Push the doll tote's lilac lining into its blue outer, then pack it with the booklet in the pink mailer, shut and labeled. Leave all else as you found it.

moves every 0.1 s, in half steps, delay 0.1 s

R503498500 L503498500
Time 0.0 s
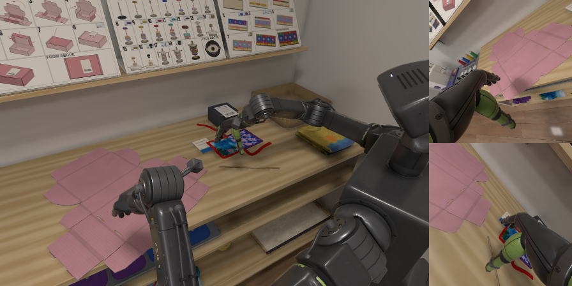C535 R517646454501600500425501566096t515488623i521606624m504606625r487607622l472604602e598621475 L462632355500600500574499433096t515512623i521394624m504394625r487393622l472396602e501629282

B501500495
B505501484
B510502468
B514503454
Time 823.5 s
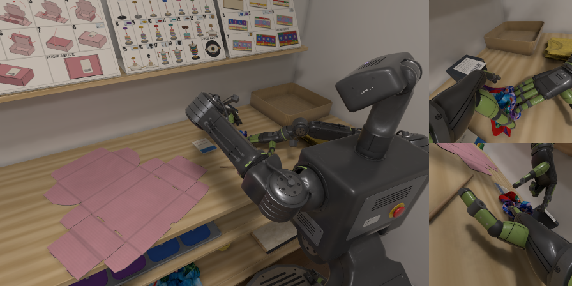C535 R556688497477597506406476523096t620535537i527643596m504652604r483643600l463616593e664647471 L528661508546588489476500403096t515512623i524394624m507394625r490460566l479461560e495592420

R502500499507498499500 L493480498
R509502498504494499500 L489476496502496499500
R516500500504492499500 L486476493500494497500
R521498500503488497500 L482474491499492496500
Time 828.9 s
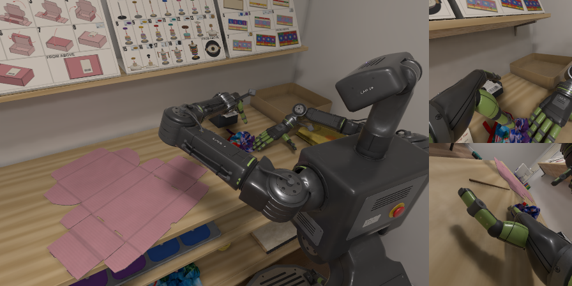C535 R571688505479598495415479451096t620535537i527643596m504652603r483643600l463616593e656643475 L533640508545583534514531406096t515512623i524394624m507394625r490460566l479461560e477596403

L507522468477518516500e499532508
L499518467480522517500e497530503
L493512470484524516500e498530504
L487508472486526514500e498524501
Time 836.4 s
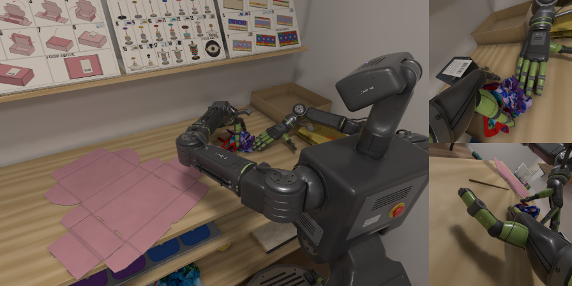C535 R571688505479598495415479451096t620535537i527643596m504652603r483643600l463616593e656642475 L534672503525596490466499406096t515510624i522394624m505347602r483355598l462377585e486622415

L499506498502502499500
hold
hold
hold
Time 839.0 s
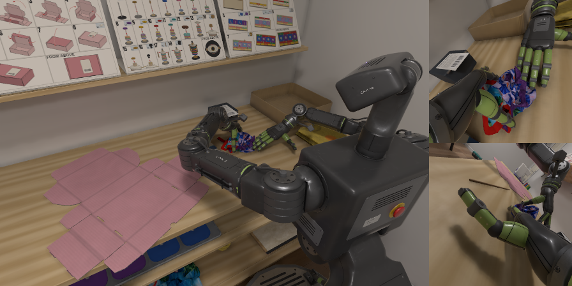C535 R571688505479598495415479451096t620535537i527643596m504652603r483643600l463616593e656642475 L531678504525596489464499407096t516511623i522393624m505347602r483355598l462377585e487626415

L515502493
L512500493500496500500
L510500494t500498501
Lt500497501
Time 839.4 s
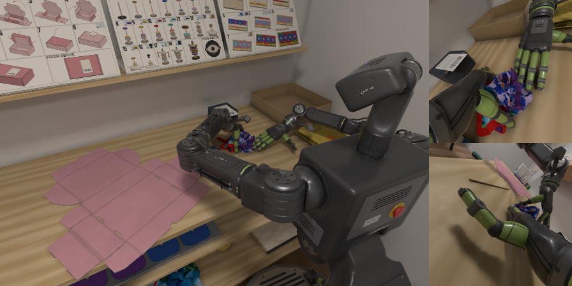C535 R571688505479598495415479451096t620535537i527643596m504652603r483643600l463616593e656642475 L533678503526596491467500406096t515511623i522393624m505347602r483355598l462377585e486626414

Lt500496500
Lt501496500
Lt502496500
Lt504501500
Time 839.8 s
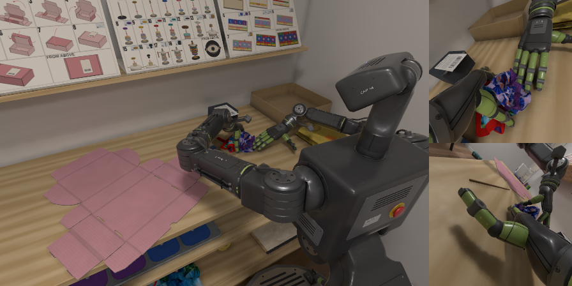C535 R571688505479598495415479451096t620535537i527643596m504652603r483643600l463616593e656642475 L534678503526596491467500406096t515508623i522393624m505347602r483355598l462377585e486626414

Lt503504500
Lt503504500
Lt507503499
Lt511502499
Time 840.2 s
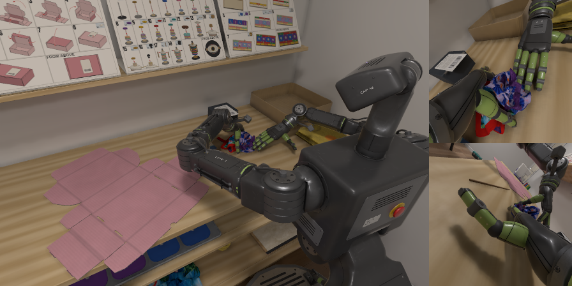C535 R571688505479598495415479451096t620535537i527643596m504652603r483643600l463616593e656642475 L534679503526596491467500405096t521512623i522393624m505347602r483355598l462377585e486626414

L502498499496500501500t501500500
L502494499491500505500t490499500
L503492500485500507500t487499500
L503488500481498511500t491499500
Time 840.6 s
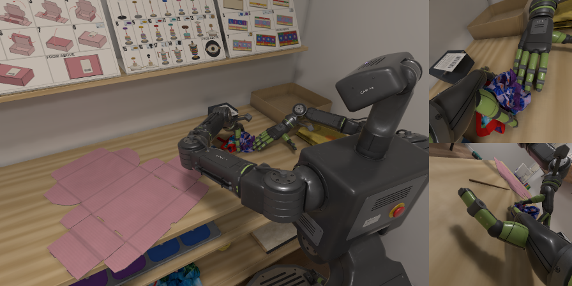C535 R571688505479598495415479451096t620535537i527643596m504652603r483643600l463616593e656642475 L534678503524596487468495406096t518512623i522393624m505347602r483355598l462377585e487625415

L504488502478500514500
L503488503477502516500
L503488503480502517500i499502501
L504488502483504517500
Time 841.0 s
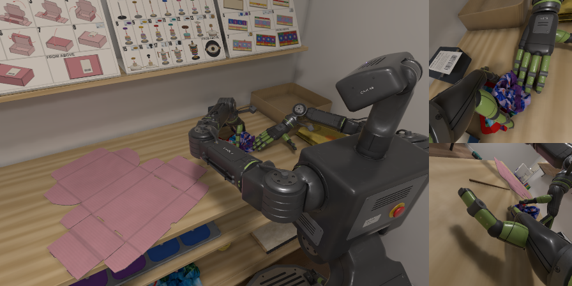C535 R571688505479598495415479451096t620535537i527643596m504652603r483643600l463616593e656642475 L534675504514595472469477408096t512511623i522392623m505347602r483355598l462377585e494620422

L503490500486504514500
L502492499491502511500
L499496498495502507500
L499498498
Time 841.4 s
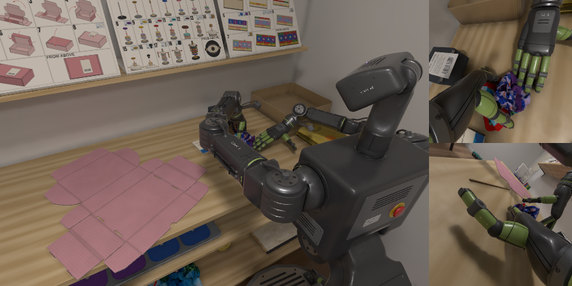C535 R571688505479598495415479451096t620535537i527643596m504652603r483643600l463616593e656642475 L534673504505593463470466411096t512511623i521394624m505347602r483355598l462377585e502616428

hold
hold
Lt497491501
Lt501491501
Lt502493501
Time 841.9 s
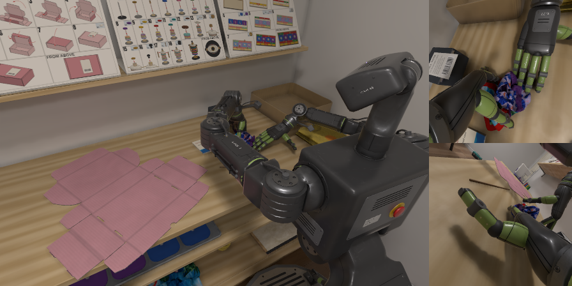C535 R571688505479598495415479451096t620535537i527643596m504652603r483643600l463616593e656642475 L534673504504593463469466411096t511506624i521395624m505347602r483355598l462377585e503616428

Lt503499501
Lt502502500
Lt501501500
Lt501499500
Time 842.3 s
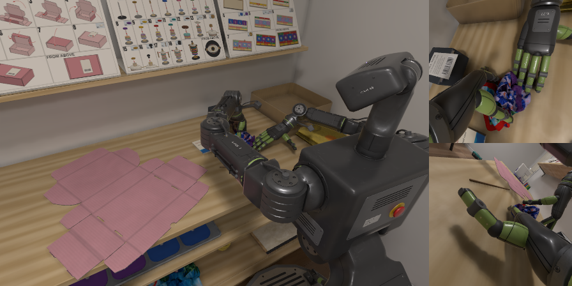C535 R571688505479598495415479451096t620535537i527643596m504652603r483643600l463616593e656642475 L534673504504593463469466411096t514503625i521395624m505347602r483355598l462377585e503616428

Lt500499500
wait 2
L499498498500504503500
L498498501501510504500
L498500501502514506500
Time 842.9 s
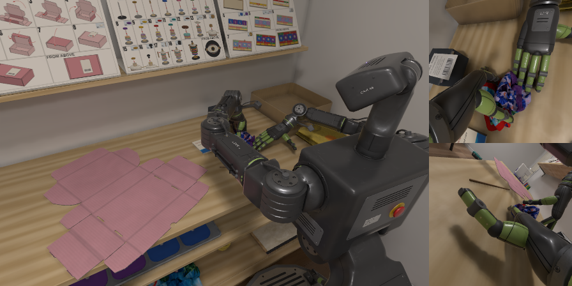C535 R571688505479598495415479451096t620535537i527643596m504652603r483643600l463616593e656642475 L534673504502593463468466412096t515503624i521395624m505347602r483355598l462377585e503616428

L498502501508516506500
L497504497515512503500e477500488
L496508493522508495500
L495512491524502491500
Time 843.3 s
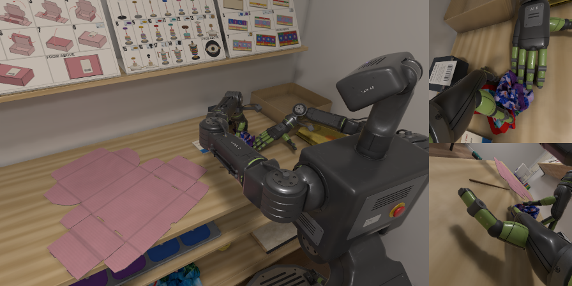C535 R571688505479598495415479451096t620535537i527643596m504652603r483643600l463616593e656642475 L533674505497596474459475412096t515503625i521396625m505347602r483355598l462377585e499616426

L495512491524500491500
L497512490521500490500
L498510491518500490500
L499508496515500493500
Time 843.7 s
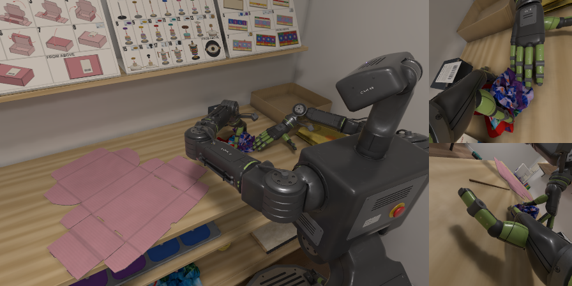C535 R571688505479598495415479451096t620535537i527643596m504652603r483643600l463616593e656642475 L533677504504599488458491410096t515503625i521395625m504347602r483355598l462377585e491619420

L499506496509500495500
hold
L500502497
hold
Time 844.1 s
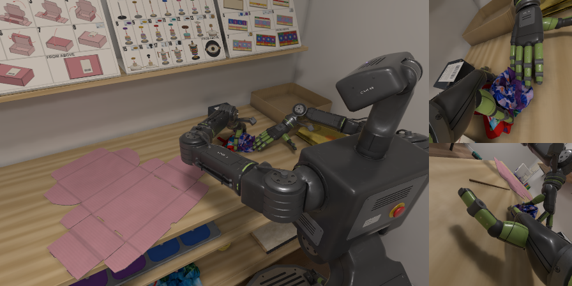C535 R571688505479598495415479451096t620535537i527643596m504652603r483643600l463616593e656642475 L533678504506600494457497410096t515503624i521395625m505347602r483355598l462377585e488622417

hold
R503496497499500498500
R507494496
R517490496497502497500
R523486493496504498500
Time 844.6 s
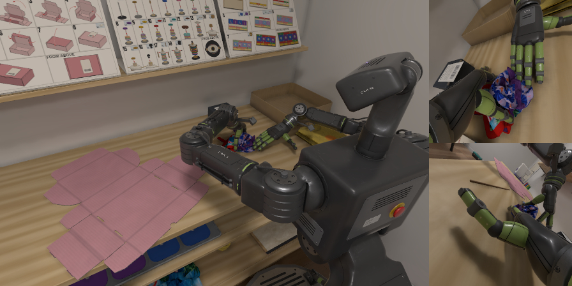C535 R572688505480598494415480451096t620535537i527643596m504652603r483643600l463616593e658641475 L533678504506600494457497410096t515503624i521395625m504347602r483355598l462377585e488622417

R525484492496506498500
R525484489495510497500
R523480484497516497500
R523478478499524498500
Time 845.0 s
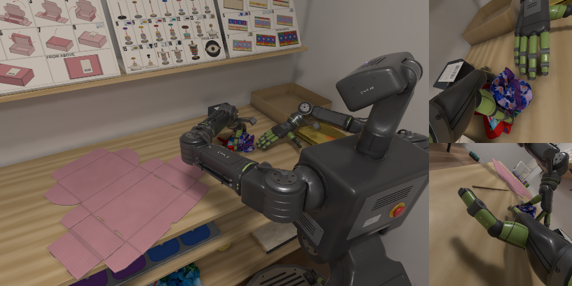C535 R577685504482598492412480456096t620535537i527643596m504652603r483643600l463616593e663640474 L533678504506600494457497410096t514503624i521395625m505347602r483355598l462377585e488622417

R522476474499528498500
R518474472500530497500
R515474472500530497500
R517476473500530497500
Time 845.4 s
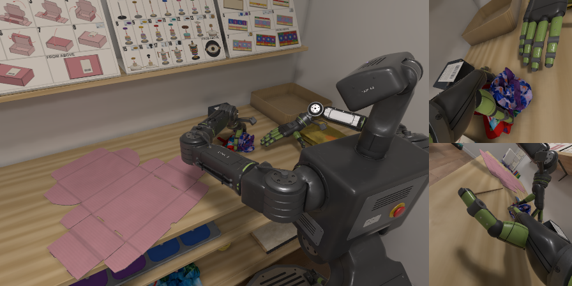C535 R582680498482598496404482478096t620535537i527643596m504652603r483643600l463616593e678636469 L533678504506600494457497410096t514503624i521395625m505347602r483355598l462377585e488622417

R513482478499522498500
R507486484500514500500
hold
hold
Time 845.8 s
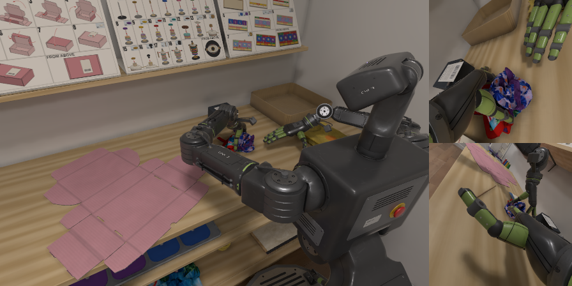C535 R585676494483599499402483492096t620535537i527643596m504652603r483643600l463616593e683634466 L533678504506600494457497410096t514503624i521395625m505347602r483355598l462377585e488622417

hold
hold
Ri499499502m500497502l501497503
Rl503497503
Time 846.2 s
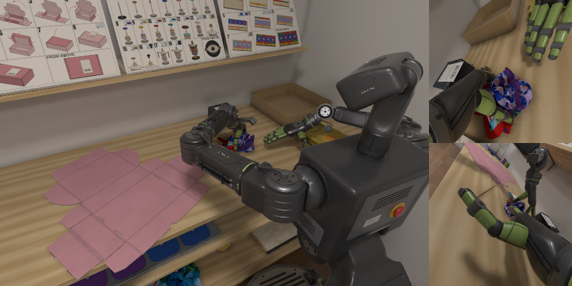C535 R585676494483599499402483492096t620535537i527643596m504652604r483643600l463616593e683634467 L533678504506600494457497410096t514503624i521395625m504347602r483355598l462377585e488622417

Rl501497503
Rl497492506
Rl495491506
Rl496491506
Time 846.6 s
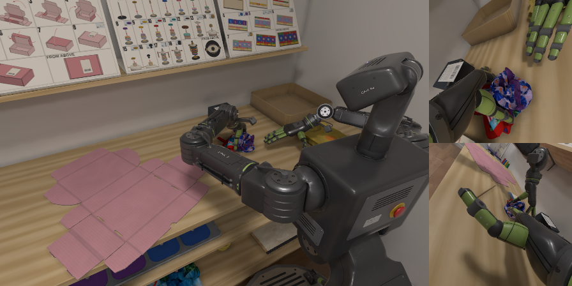C535 R585676494483599498402483492096t620535537i526642598m504649605r483643600l463609599e683634467 L533678504506600494457497410096t514503624i521395625m505347602r483355598l462377585e488622417

Rl496491505
Rl497490504
Rl497490504
Rl497490503
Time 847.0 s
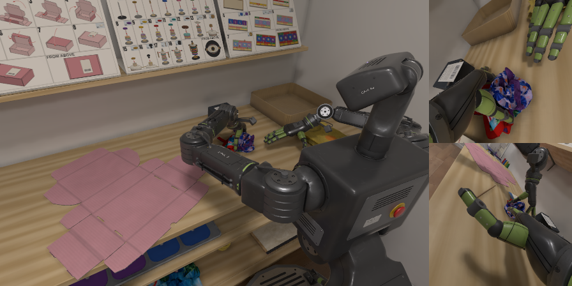C535 R585676494483599498402483492096t620535537i526642598m504649605r483643600l458596606e683634467 L533678504506600494457497410096t514503624i521395625m505347602r483355598l462377585e488622417

Rl499490503
Rl500490503
Rl502491502
R500498497500502500500l503491502
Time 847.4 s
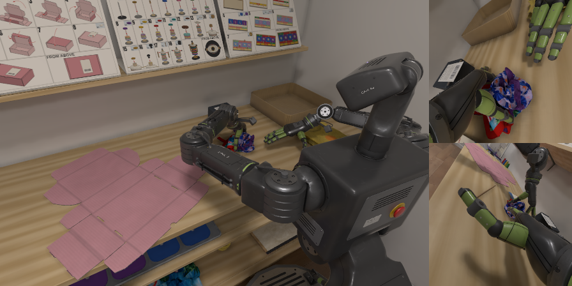C535 R585676494483599498402483492096t620535537i526642598m504649605r483643600l456584609e683634467 L533678504506600494457497410096t514503624i521395625m505347602r483355598l462377585e488622417

R499498496l503491501
R498498494500504500500l503491501
R496498493500506500500l503491500
R498498491500508500500l503491500
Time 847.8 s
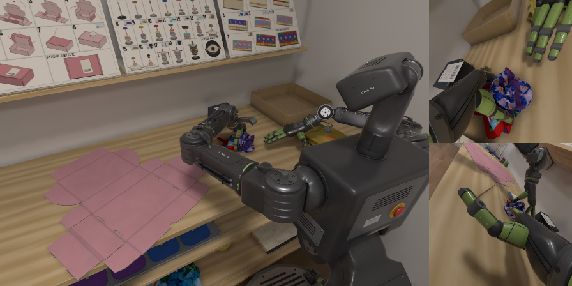C535 R584676494483599499402483495096t620535537i526642598m504649605r483643600l460572611e684634466 L533678504506600494457497410096t514503624i521395625m505347602r483355598l462377585e488622417

R498498491500508500500l503491499
R498498491501508502500l503491499
R496498493501508502500l503491499
R496498493500508500500l503492498
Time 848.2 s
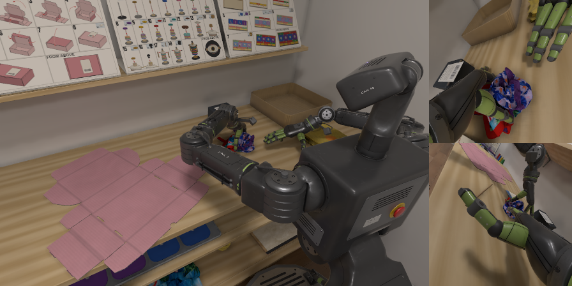C535 R584677492482598500402482501096t620535537i526642598m504649605r483643600l465560610e685633465 L533678504506600494457497410096t514503624i521395625m505347602r483355598l462377585e488622417

R496498493500508500500l503492498
R498496491501506502500l503492497
R498498491501506502500l503492497
R496498493500508500500l503492496
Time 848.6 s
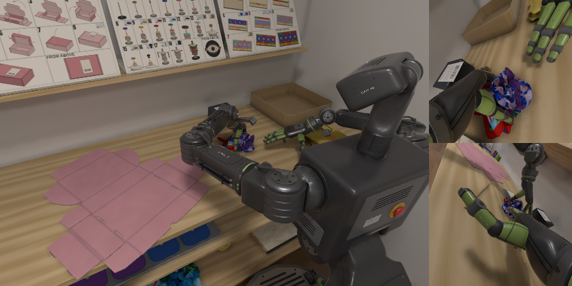C535 R584677491482598501402482507096t620535537i526642598m504649605r483643600l469548607e686633465 L533678504506600494457497410096t514503624i521395625m505347602r483355598l462377585e488622417

R496498493500508500500l503492496
R498498491500508500500l503493496
R498498491500508500500l503493495
R497498490501508502500l503493495
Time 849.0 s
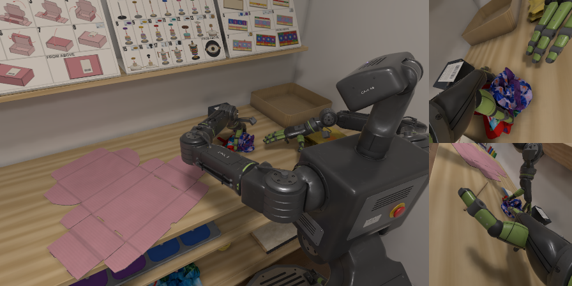C535 R583677490482598502403482513096t620535537i526642598m504649605r483643600l473540602e687633464 L533678504506600494457497410096t514503624i521395625m504347602r483355598l462377585e488622417

R497498490500508503500l503493495
R498498491498506501500l503494494
R496498493500506500500l502495495
R496500493500508500500l501496496
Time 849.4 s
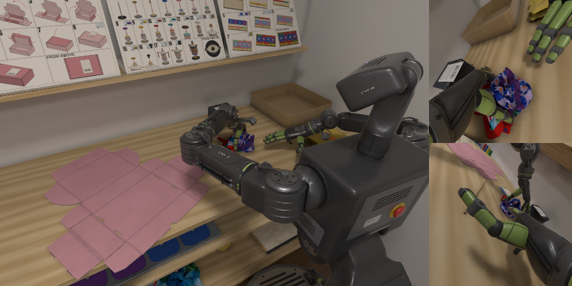C535 R583677488481598503404481519096t620535537i526642598m504649605r483643600l477530594e688633463 L533678504506600494457497410096t514503624i521395625m505347602r483355598l462377585e488622417

R497498490500508500500l501497496
R498498491501508502500
R496498493501508502500l500499498
R496498493500508500500l500500498
